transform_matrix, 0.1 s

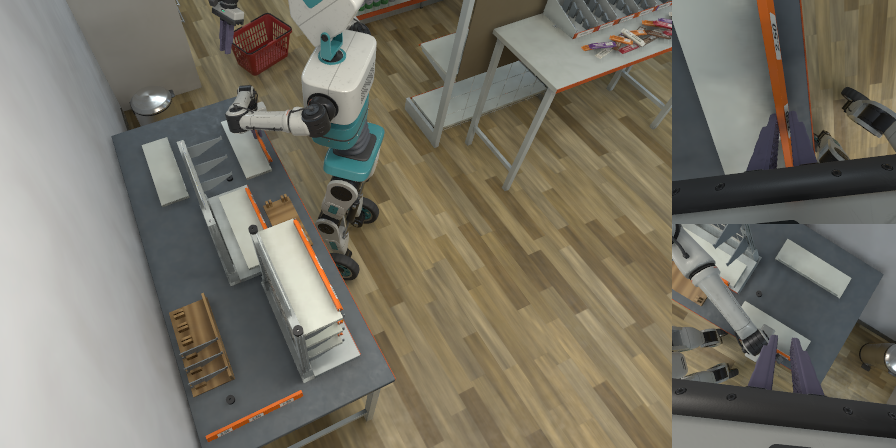R 522 -24 497, 13 32 -94, 92 -40 -1, 20. L 449 -10 52, -3 -3 -100, -73 -69 4, 16. Base. Camera -406 1355 1709, 18 -51 -84, -95 -32 -1
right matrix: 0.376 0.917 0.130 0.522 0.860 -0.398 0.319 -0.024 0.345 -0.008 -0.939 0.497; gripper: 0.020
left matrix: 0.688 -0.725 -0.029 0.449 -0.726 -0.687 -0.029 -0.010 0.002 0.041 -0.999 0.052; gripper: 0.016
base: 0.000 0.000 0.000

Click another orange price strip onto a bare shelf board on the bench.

left matrix: 0.687 -0.726 -0.024 0.452 -0.727 -0.687 -0.023 -0.008 0.000 0.033 -0.999 0.048; gripper: 0.000
